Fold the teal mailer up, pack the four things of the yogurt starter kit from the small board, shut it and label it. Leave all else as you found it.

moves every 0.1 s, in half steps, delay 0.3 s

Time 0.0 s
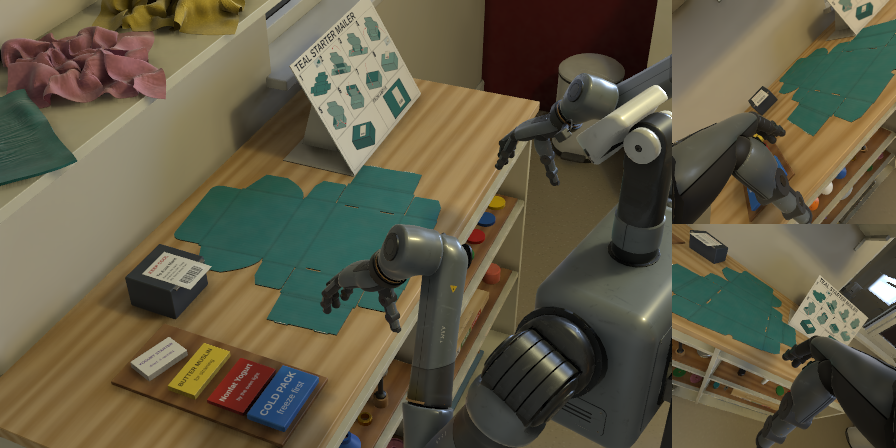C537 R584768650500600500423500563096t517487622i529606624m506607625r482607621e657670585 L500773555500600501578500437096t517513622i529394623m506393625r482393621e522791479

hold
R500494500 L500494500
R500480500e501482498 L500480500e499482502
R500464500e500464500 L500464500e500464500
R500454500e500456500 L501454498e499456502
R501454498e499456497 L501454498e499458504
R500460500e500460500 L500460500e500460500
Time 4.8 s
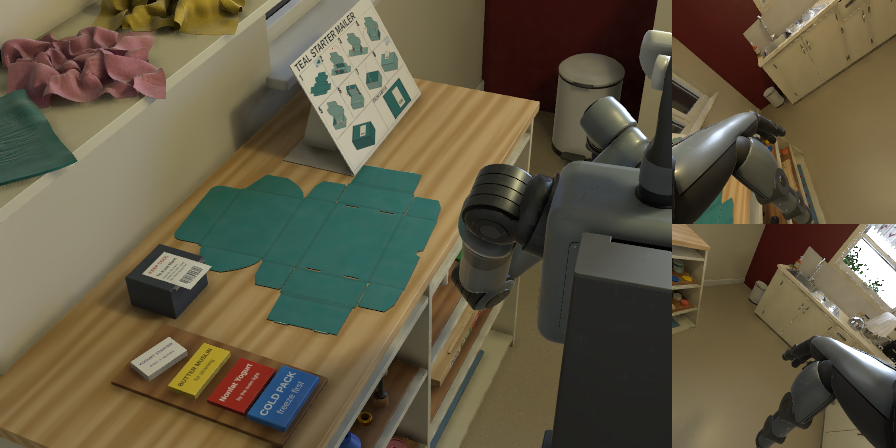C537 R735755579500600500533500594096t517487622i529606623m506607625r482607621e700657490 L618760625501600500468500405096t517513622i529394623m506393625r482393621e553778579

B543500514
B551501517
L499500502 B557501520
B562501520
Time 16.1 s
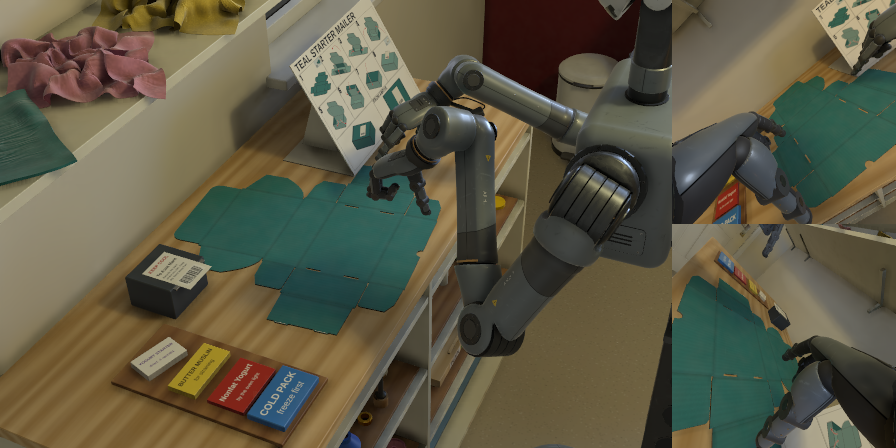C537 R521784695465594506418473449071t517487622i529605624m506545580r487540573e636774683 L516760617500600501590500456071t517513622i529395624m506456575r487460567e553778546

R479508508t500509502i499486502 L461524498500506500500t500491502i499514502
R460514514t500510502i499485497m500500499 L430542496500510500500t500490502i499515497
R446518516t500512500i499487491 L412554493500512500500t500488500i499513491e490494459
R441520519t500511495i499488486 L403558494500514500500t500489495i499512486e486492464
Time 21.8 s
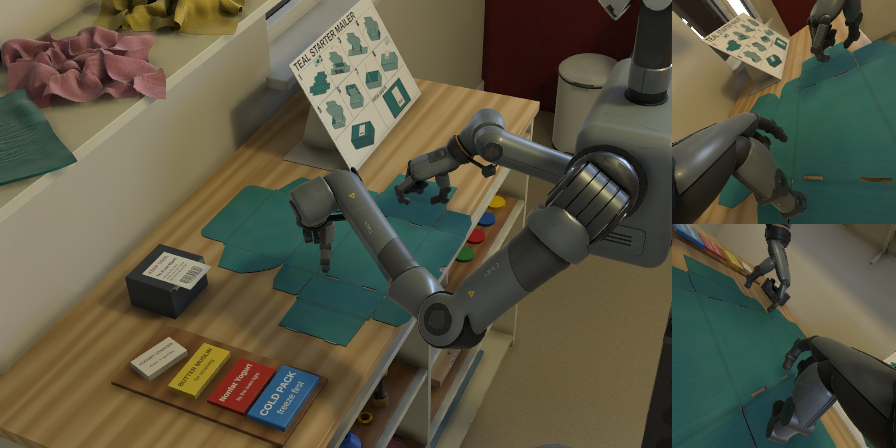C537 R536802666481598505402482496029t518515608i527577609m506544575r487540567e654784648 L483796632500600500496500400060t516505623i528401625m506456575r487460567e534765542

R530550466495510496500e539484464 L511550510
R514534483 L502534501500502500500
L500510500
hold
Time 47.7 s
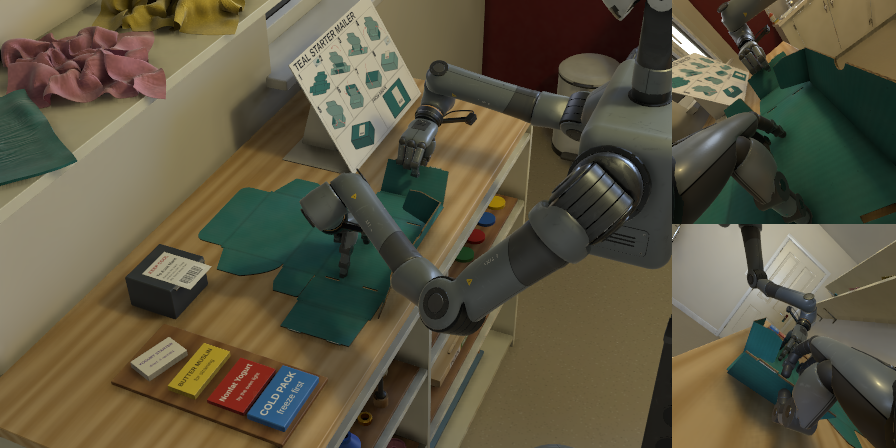C537 R530804696478587456460450423005t518530606i525558605m506545565r487542560e620765693 L493808641501600503468504405070t517513621i529397624m506456575r487460567e536766548

Rt501511497i500495499
Rt501512496i500495499m500499500r500501499
Rt501513496i500496499 Lt500492502
R493508496t501514495i500497499m500499499
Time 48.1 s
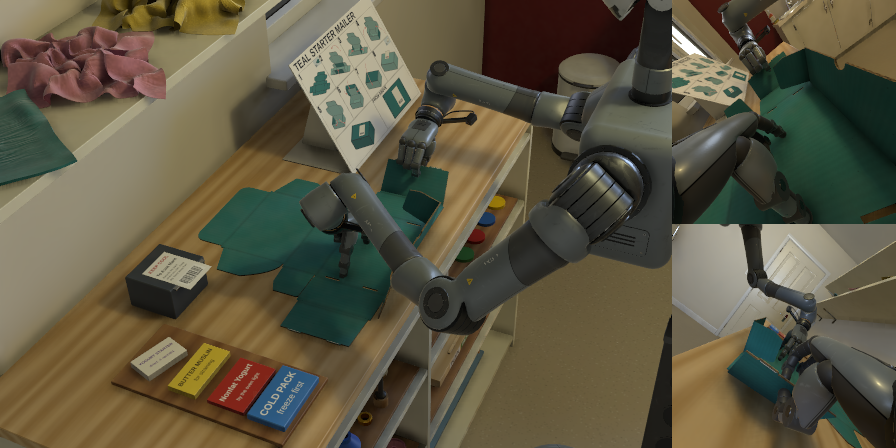C537 R531804697478587456460451423001t518532606i524552604m506546566r487542559e620765693 L493808641501600504468504405071t517514621i529397624m506456575r487460567e536766548

Ri500498499r500500499 Lt500493502
Rt502514494i500498499
R491506495t502514494m500499499
R491496495 Lt500492502
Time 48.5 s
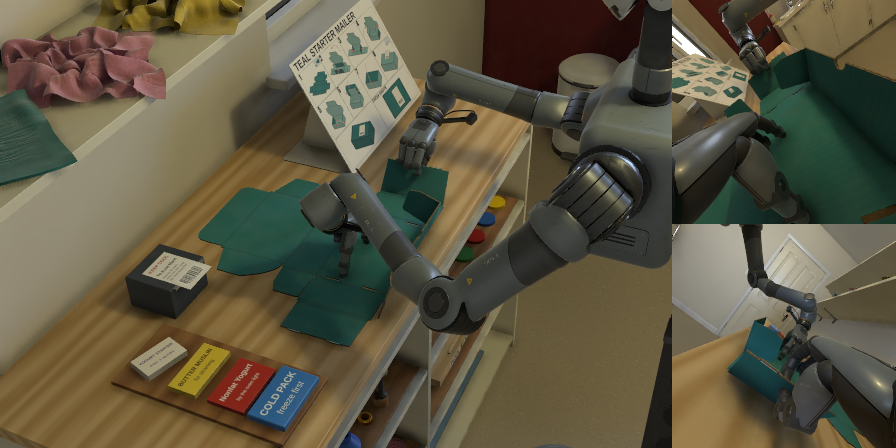C537 R531804697478587456460451423000t517533607i524549603m506546565r487542557e620765693 L493808641501600504468504405071t517514621i529398624m506456575r487460567e536766548

R490484493501500498500m500499499 L500542494
R489476490513500494500t502516493i499493497m500499499r500501499
R487470483523500486500 Lt499493501
R484468478530500484500
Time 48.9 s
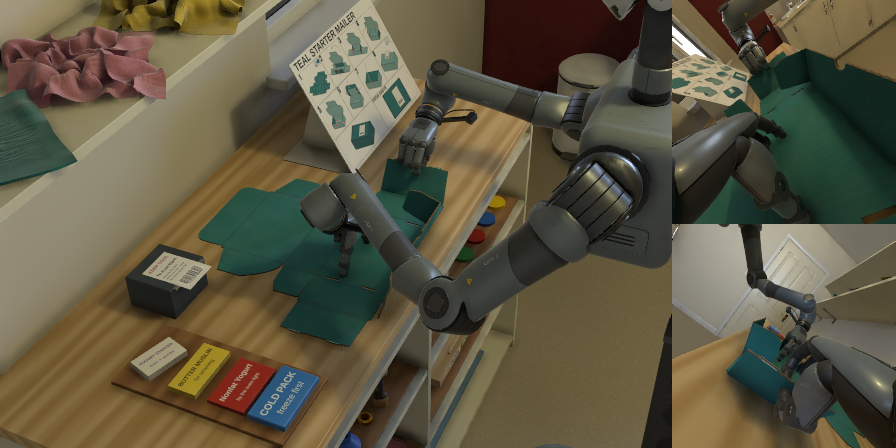C537 R530802696478587456460451422000t518534607i524550605m506546564r487542557e621765693 L493808641501600504468504405071t517515621i529398625m506456575r487460567e536766548

R481470473533500483500i499491495
R480470470533498481500
R480472470533498483500i499491494 L501542496
R479474468533500483500
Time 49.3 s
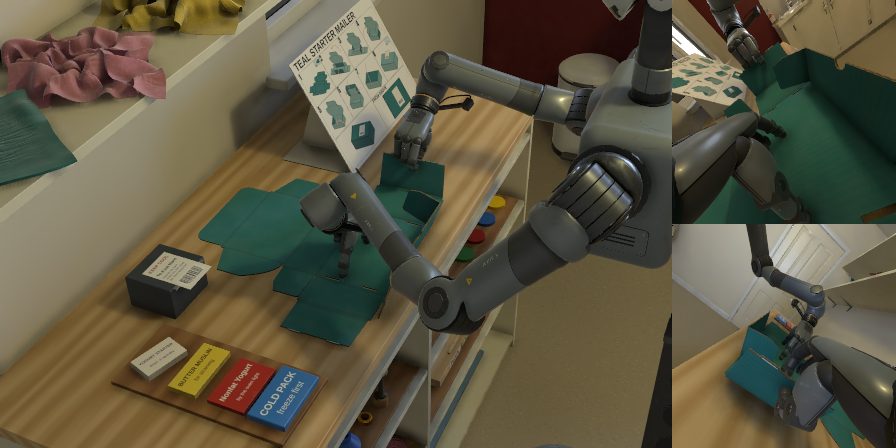C537 R529795692488597477455474414000t517535608i524551606m506545563r486543556e622763695 L493808641501600503468504405071t517514621i529397624m506456575r487460567e536766548

R477478465533500481500
R478482464533498481500
R476486463533498483500
R477488461533498481500
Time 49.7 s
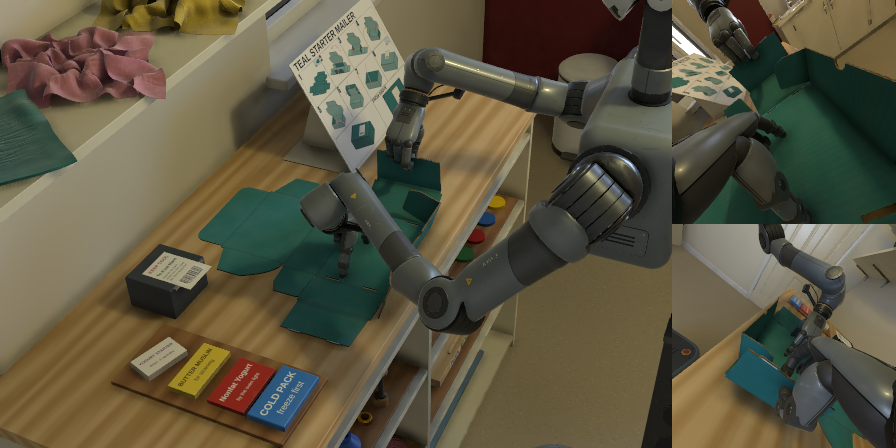C537 R525789686502600502454503411000t517535608i524551606m506545563r486543556e617758698 L493808641501600504468504405071t517514621i529397624m506456575r487460567e536766548

R477492459533498481500
R476494459528498484500
R476498459523498488500
R477500461513498494500
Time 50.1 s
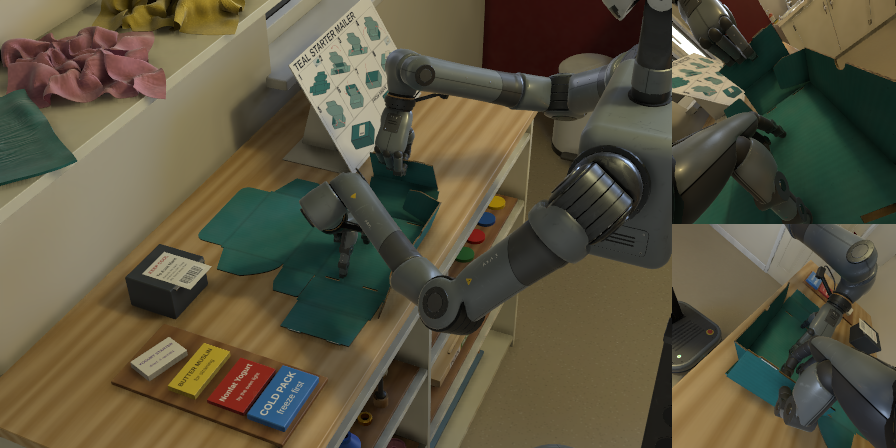C537 R521785677516594530457534416000t517535608i524551606m506545563r486543556e606753697 L493808641501600503468504405071t517515621i529397624m506456575r487460567e536766548

R479502466t502511495i499493495
R487506481t501504498i500497498
R494506494t500499500i500501500
Rt500499500
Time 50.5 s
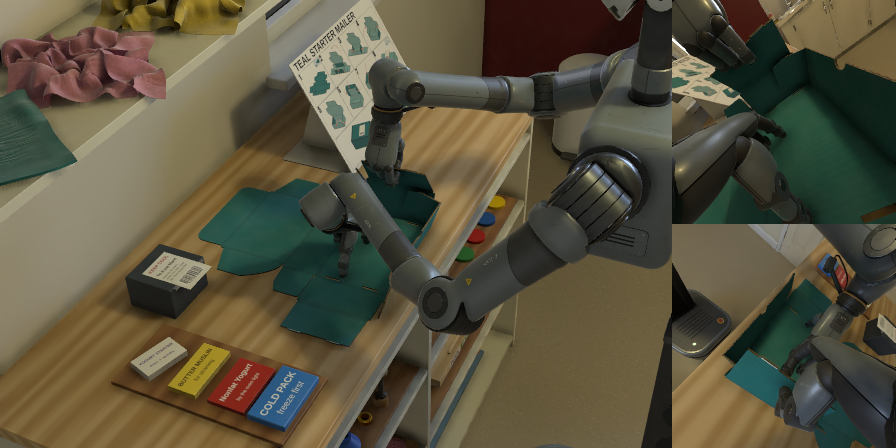C537 R518784669520591538459543419000t517535608i524551606m506545563r486543556e598751694 L493808641501600504468504405071t517514621i529397624m506456575r487460567e536766548

Rt500498500i500502500
Rt500498500i500503500
Rt501495500i501507501m500499502r500499502
Ri500507501m500499505r500499505
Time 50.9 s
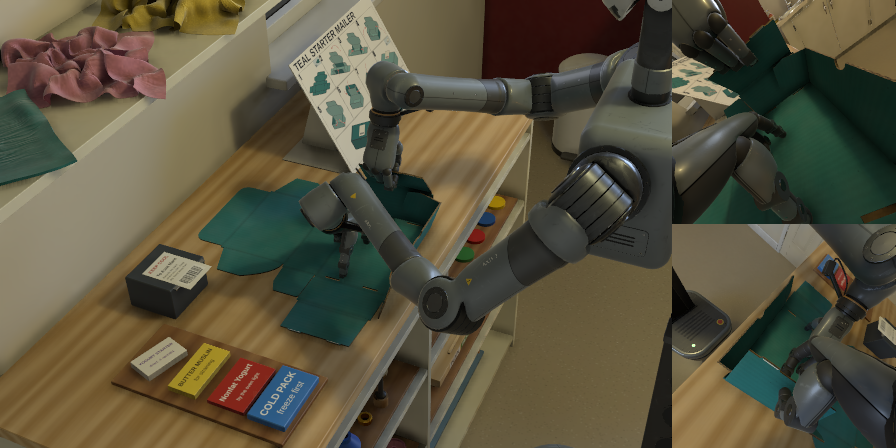C537 R518784668520591537459542419000t516533608i525553606m506545563r486543556e597751693 L493808641501600504468504405071t517514621i529397624m506456575r487460567e536766548

Rt501497499i500505502m500500506r500499505
Rt501499499i500503501m500500506r500499505
R493502502t501498499i500504501m500500506r500499505
R487496489498500499500m500499505r500499504
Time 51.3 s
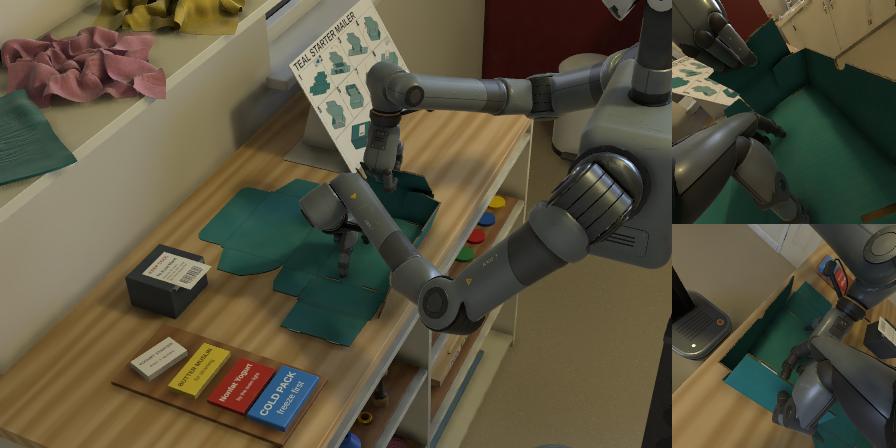C537 R518784668519591537459542419008t517528608i525560608m506544568r487542561e597752693 L493808641501600504468504405071t517514621i529397624m506456575r487460567e536766548

R480486479496500501500t501496500i501505501r500499503 L500536494
R482470484490500505500t500496499i500504500 L493506481
R489460494485500508500t500496500i500504500 L484470465
R498462499482500509500t500491500i501508500 L477430455t500498501
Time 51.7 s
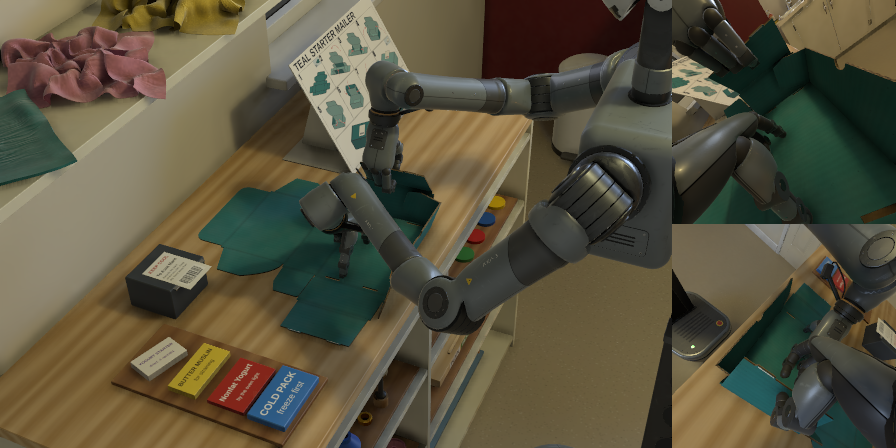C537 R516781665519592535459540418014t518524607i526565609m506544574r487540566e596751692 L493808641501600503468503405070t516513621i529397624m506456575r487460567e536766548

R503470499480502510500t500497500i501505500 L487402450502500501500t500498502i500500501
R502478494477504512500t500495501i501508500 L517406440516496495500t501499502i501493499
R497486491477508514500t499491508i501511506 L549420434529494488500i501492498
R490496478477514514500t499487514i501515514 L570440432537494484500
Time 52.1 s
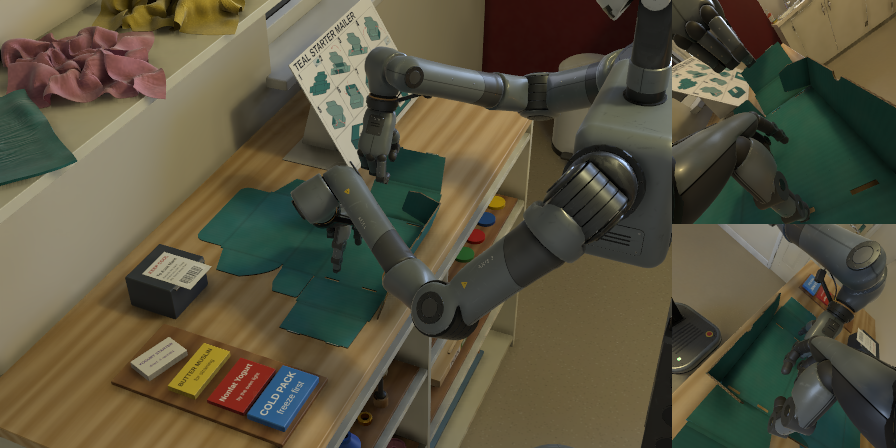C537 R515774664512597521455524414023t518518607i526572609m506544575r487540566e597751693 L490792631501600504468504405060t516508623i528407627m506456575r487460567e533764541

R487506469479518512500t499485514i501513514 L582454434541494484500
R486510466482518511500t500484508i501514508 L582464440541496484500e603544434
R488510471484516510500t500483501i501512502 L571468449536496486500e597534453
R493508483492510506500i501512499 L543482472520498490500
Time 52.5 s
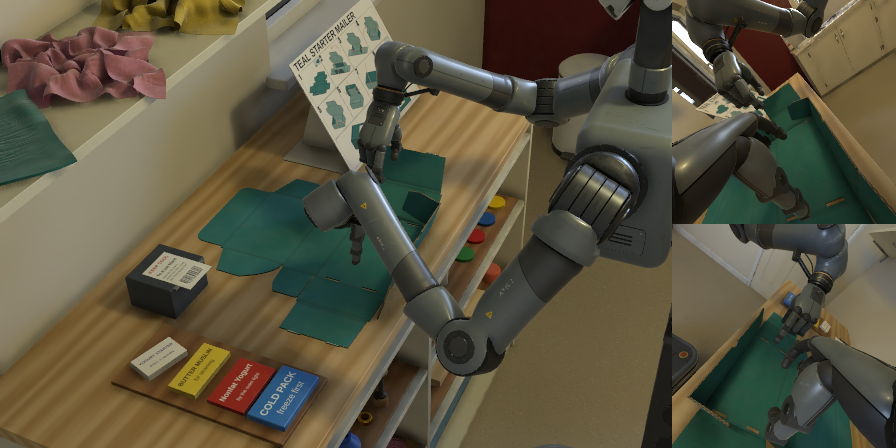C537 R512773660505600506446507416045t517504621i527589623m506544575r487540566e601757692 L504781618509596528473530408062t517507624i528401625m506456575r487460567e548772522

R499504497
hold
hold
L500500500500500500500
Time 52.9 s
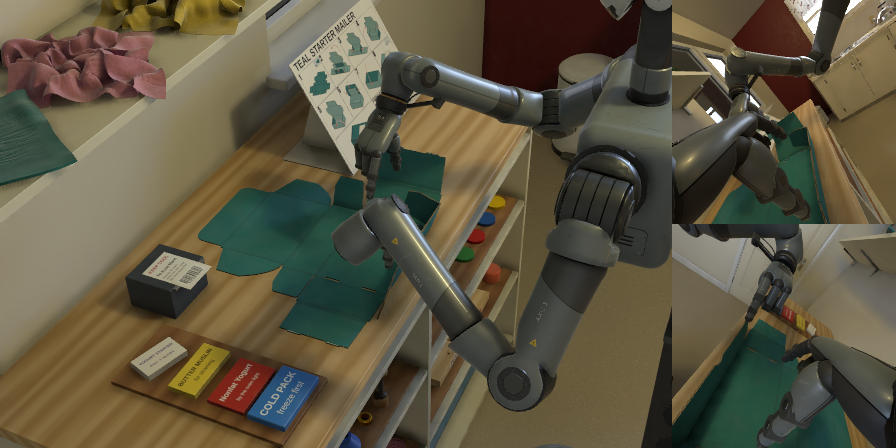C537 R511774655500600499440499420070t517488622i529605624m506544575r487540566e603760689 L514776612514589544477546414063t517507624i528401625m506456575r487460567e561776516

L503500499
R503498497
R503498497
R505500497
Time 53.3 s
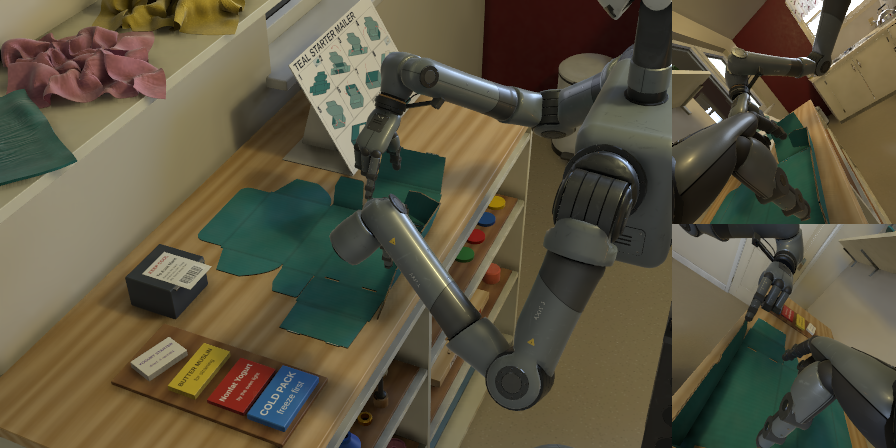C537 R511774655500600499440499420070t516487622i529605624m506544575r487540566e603760690 L514776612514589544477546414063t517507624i528401625m506456575r487460567e561776516

R505500497
L501500498
hold
hold
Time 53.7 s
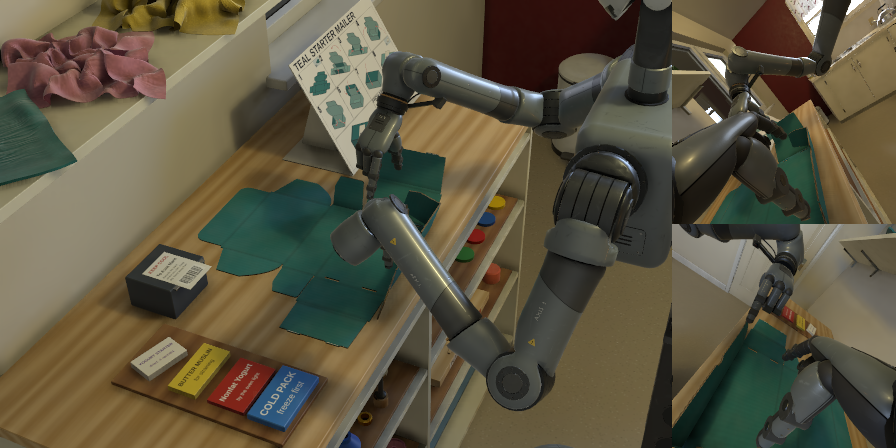C537 R511774655500600499440499420070t516487622i529605624m506544575r487540566e604760690 L514776612514589544477546414063t517507624i528401625m506456575r487460567e561776516

hold
Rm500500503
Ri500501500m500503518r500499510
Rm500517538r500508535
Rm500549544r497540552
Rm500558529r496558542
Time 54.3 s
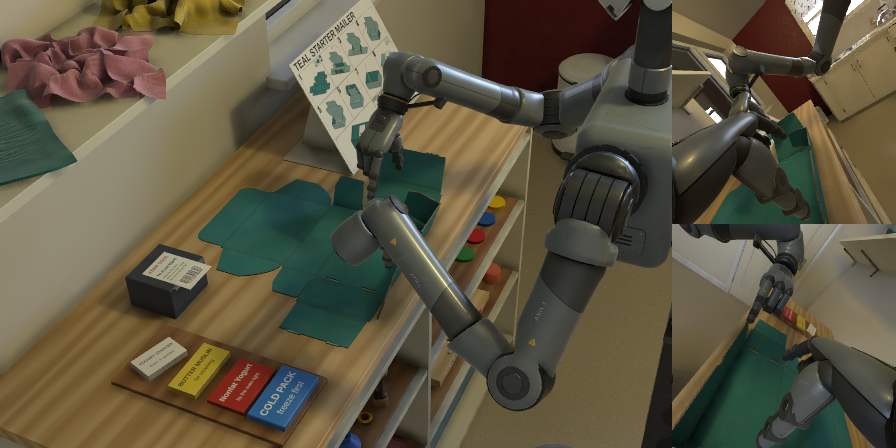C537 R512774655500600499440499420071t516487622i529606624m506543581r487539569e604760690 L514776612514589544477546414063t517507624i528401625m506456575r487460567e561776516

Rm500543509r496548518
Rm500520500r497530500
Rr499515497
R500502500
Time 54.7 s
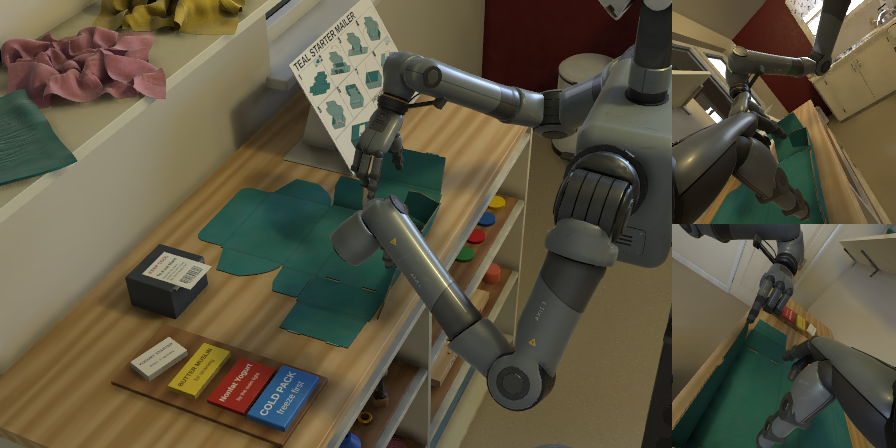C537 R512774655500600499440499420096t516487622i529605624m506600626r483592624e604760690 L514776612514589544477546414063t517507624i528401625m506456575r487460567e561776516

R500532500
R500570500
R499594502499502502500
R499604502
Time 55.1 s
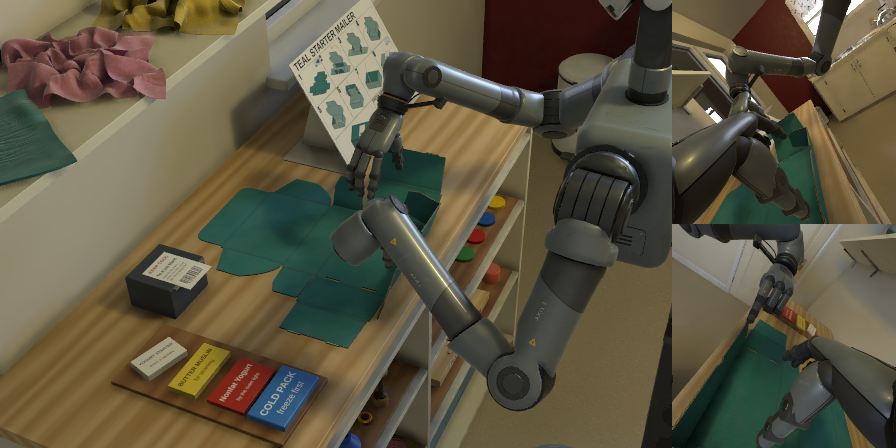C537 R511775655500600499440499420096t516487622i529605624m506607625r482606621e605761689 L514776612514589544477546414063t517507624i528401625m506456575r487460567e561776516

R499602502
R497592501
R498560499 L500500500
hold
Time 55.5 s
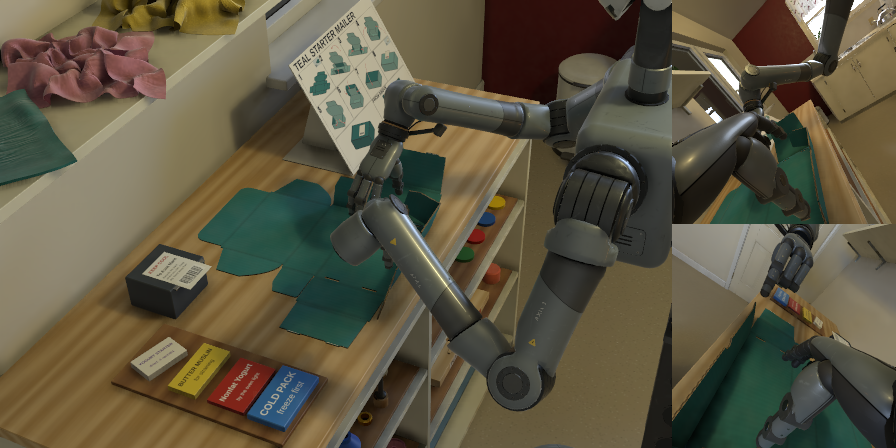C537 R511796655500600498439499421096t517487622i529605624m506607625r482607621e610767686 L514776612514589544477546414063t517507624i528401625m506456575r487460567e561776516

R500500500501502503500
hold
R502500501500500500500
hold
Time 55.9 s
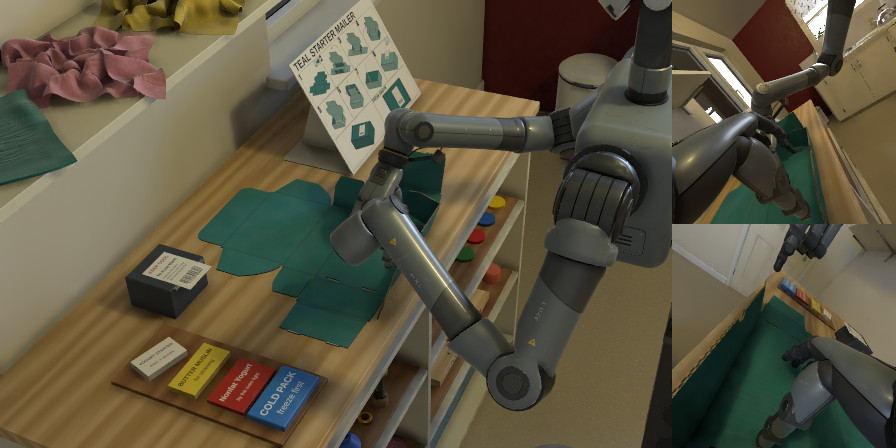C537 R511806655499600499439499421096t517487622i529605624m506607625r482607621e611768684 L514776612514589544477546414063t517507624i528401625m506456575r487460567e561776516

hold
R500512500
R500526500
R500534500
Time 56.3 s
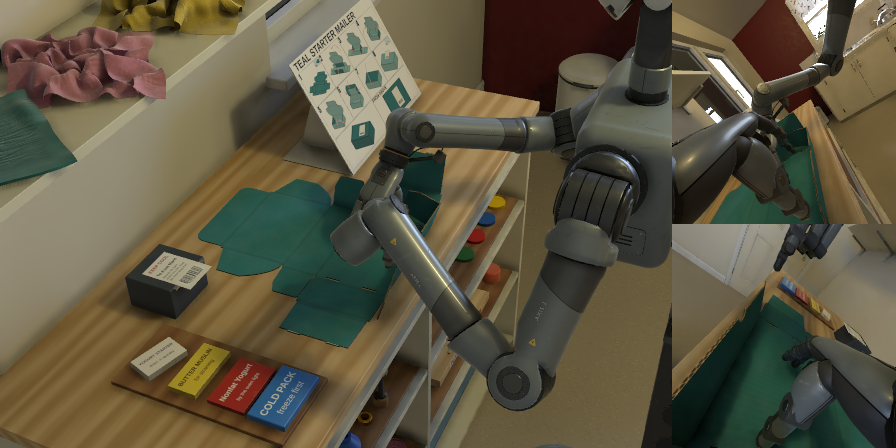C537 R511806655499600499439498421096t517487622i529605624m506607625r482607621e612768685 L514776612514589544477546414063t517507624i528401625m506456575r487460567e561776516

R500532500
R501528498
R501534498
R500536500m500501500
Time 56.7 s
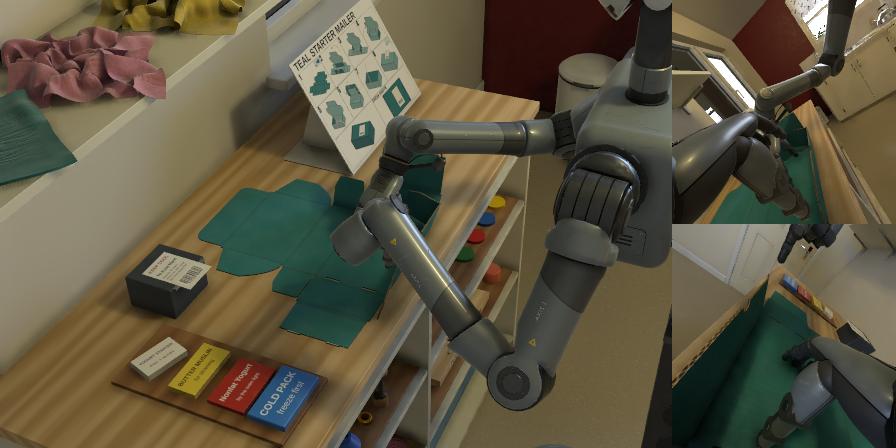C537 R511811655498600498439497421096t517487622i529605624m506607625r482607621e612769684 L514776612514589544477546414063t517507624i528401625m506456575r487460567e561776516

R502536501t501502501
Rt501503501
R503538503t502504501m500503501
Rt502505502
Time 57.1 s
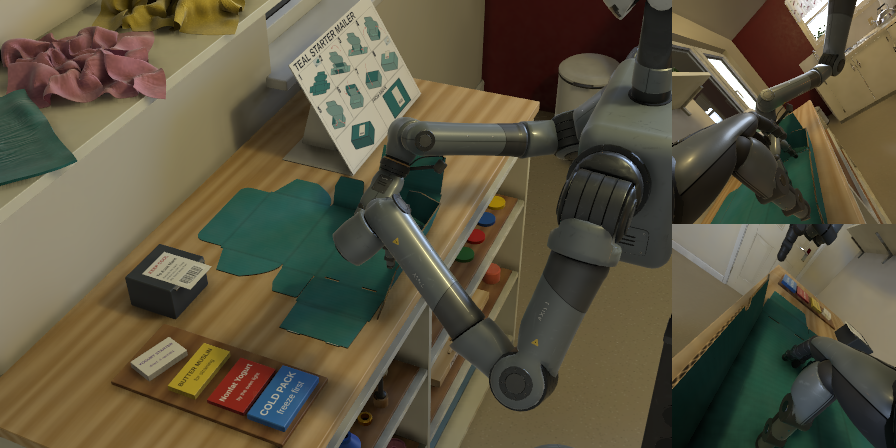C537 R511811654496600498439497421096t516484621i529605624m506605624r482607621e612769683 L515776611514589544477546414063t517507624i528401625m506456575r487460567e561776516

Rt502505502m500504501
Rt502505503m500505502
hold
Rt502506503 L494504500
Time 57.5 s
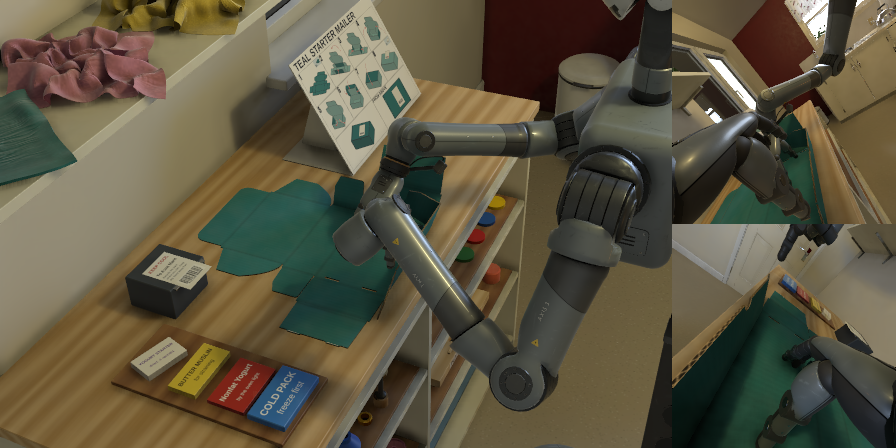C537 R511811654496600499439497421096t516485621i529605624m506605624r482607621e612770683 L515776611514589544477546414063t517507624i528401625m506456575r487460567e561776516

Rt502506502m500505501 L505518478507500498500
Rt502506502m500505501 L518538451513500498500
Rm500505500 L511562451513500498500
Rt502507502m500506500 L493578470507502498500
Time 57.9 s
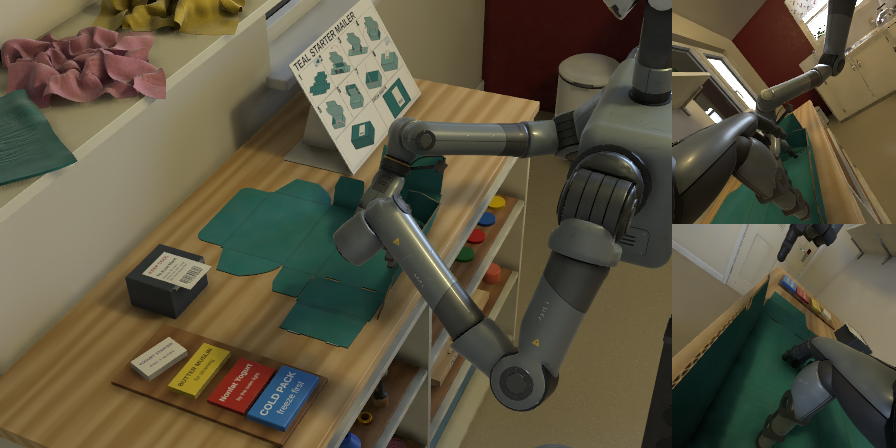C537 R511811655496600498439496421096t517485621i529605624m506606625r482607621e612770683 L517778608514587547477549416063t517507624i528401625m506456575r487460567e564777515

L462566500503502499500
Rt502508503 L433540525
L425520539
Rt503508503 L431512545t500498500i500502500
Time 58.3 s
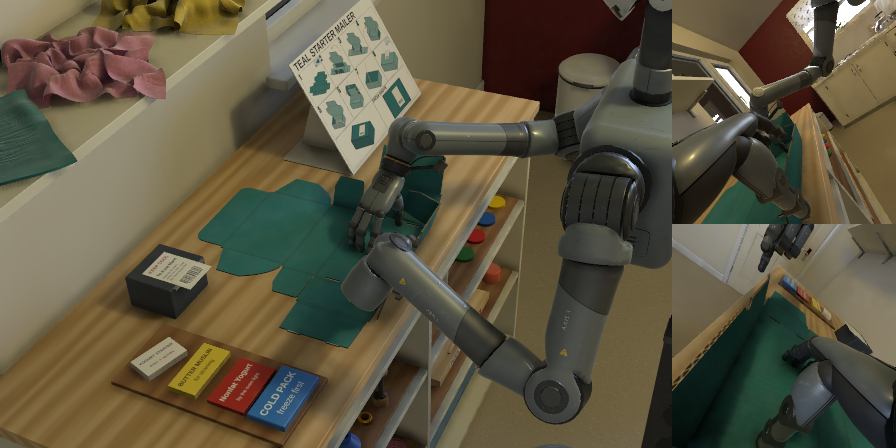C537 R511811655496600499439497421096t516486621i529605624m506606625r482607621e612770683 L514791604514584552477554419063t517507624i528401625m506456575r487460567e572778512

L444514549498502499500t500495501i500504501r500500499
Rm500506500 L458520552500506500500t499488502i499510502m500500497r500500497
L477526553500514500500t499481503i499517502
L491528554500520500500t500478502i499520501m500500497r500500497
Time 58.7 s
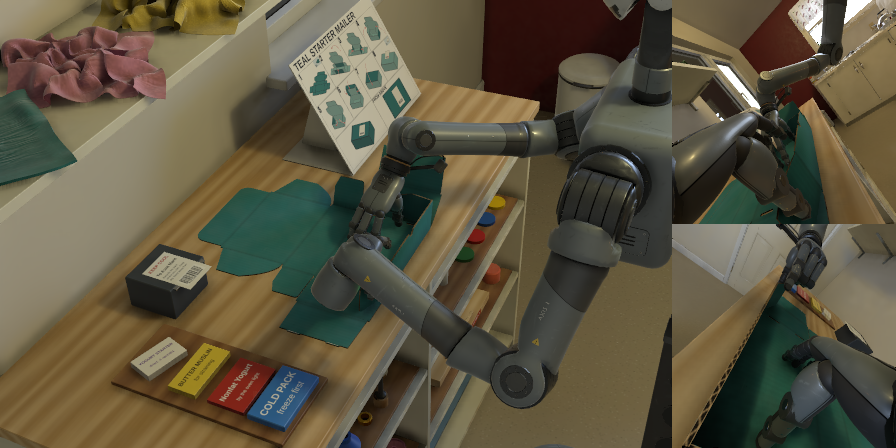C537 R511811655496600499439497421096t517487622i529605624m506607625r482607621e612770683 L501794613516585551476553419059t518505624i528404626m506456575r487459566e559777521

L508526553498522499500t500491501i500507500m500500497r500500497
L521524551497522497500t500503499i501495499m500500497r500500497
L530518545496518492500t499510498i501489499m500500497r500500497
Rm500506500 L533512536494514486500t500507498r500499499
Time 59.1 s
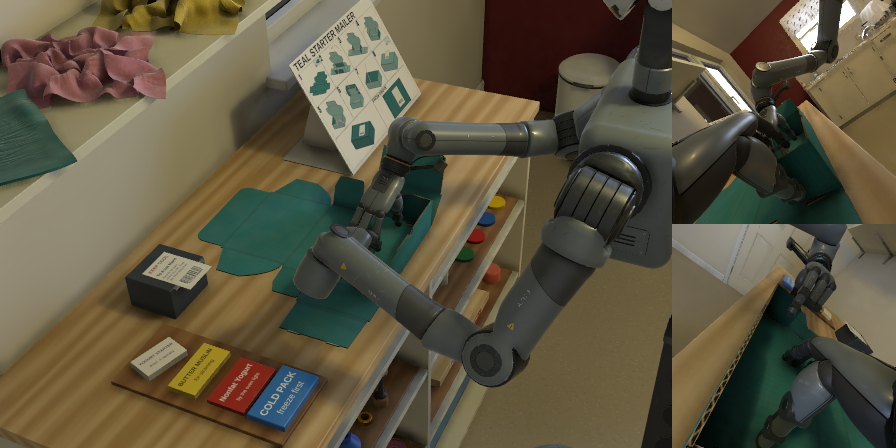C537 R511811655496600499439497421096t517487622i529605624m506607625r482607621e612769683 L502798623522585548465553423032t518487626i526422627m506456571r487459563e550775531

Rt503508502 L531510522494508486500t500502499i500497499m500501500
L525508514495502488500m500500501r500500501
Rm500506500 L515506505t500496500i500503500r500500501
L508502502t501494500i500505500
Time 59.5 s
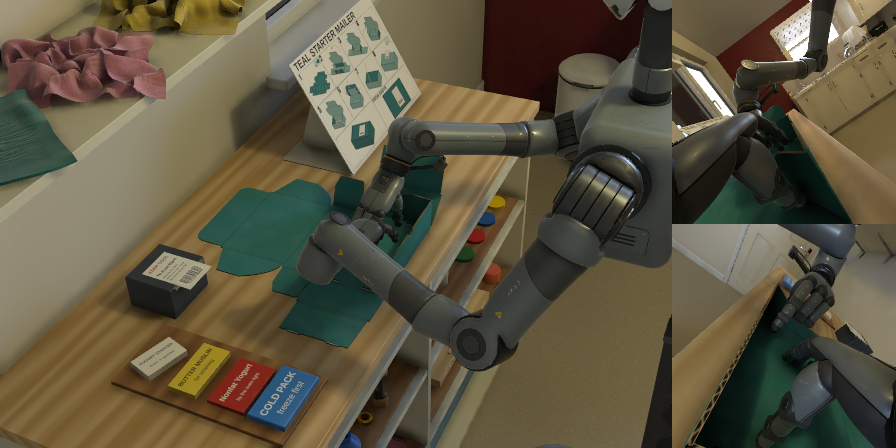C537 R511811655496600499439497421096t517487622i529605624m506607625r482607621e612769683 L510801631534584542461553425046t517496624i527412626m506456568r487459561e548775537

L495490503501496503500t501493500i500506500m500500499
Rt502509503 L484476503504490508500t501494500i500505500r500500499
L479458500506486513500t500506499i501494499m500500505r500501505
L478444497508482515500t500511499i501490499
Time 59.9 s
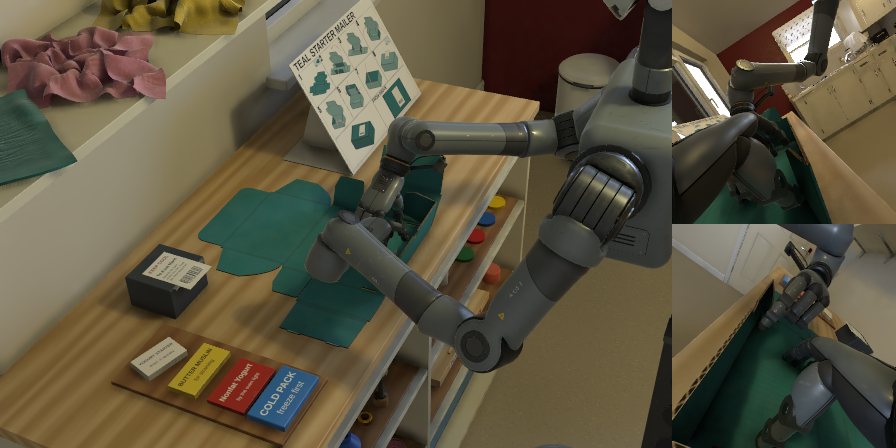C537 R511811655497600499439497421096t517486621i529605624m506607625r482607621e612769683 L513799631533584543463553424038t517491624i527417626m506456569r487459562e550776536

L477434495506482513500t500514498i501490499m500500505
L481432494504482508500t500509499i500497500e513504485
L502440488501482503500t500507500i500494500
L531454483499482496500i501492500
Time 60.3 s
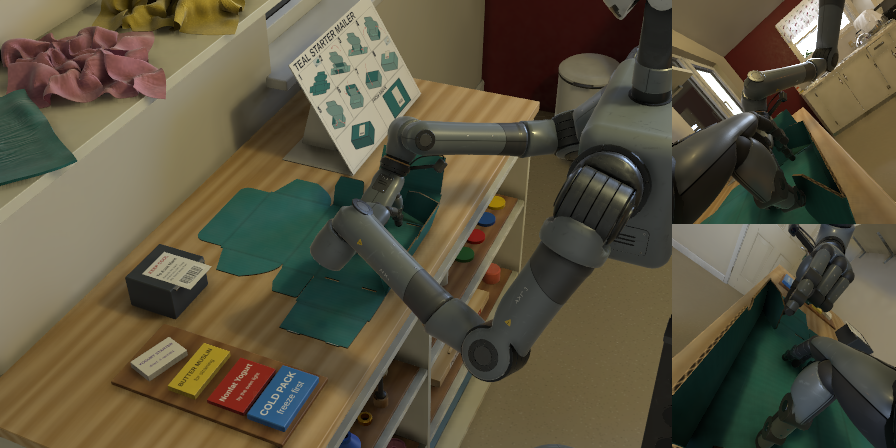C537 R511811655496600499439497421096t517487622i529605624m506607625r482607621e612769683 L509785630518585550467553422054t517502623i528408625m506456574r487460566e552777531

L553476473498488493500
L564498464499496496500
L555528467
Rm500505500 L535554477
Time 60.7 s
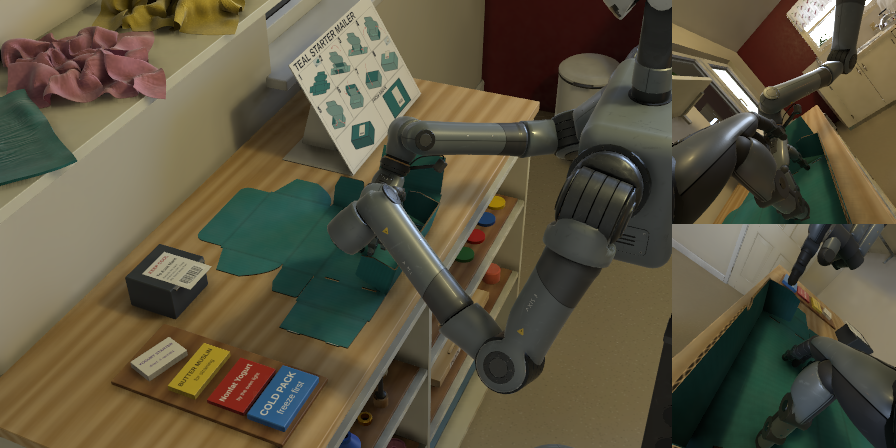C537 R511811655497600499439497421096t517487622i529605624m506608624r482607621e612769683 L516776626514585551476553419063t516508623i528400625m506456575r487460566e560779525

Rt503509503 L496560499
L460550519
L450532524
L458514518
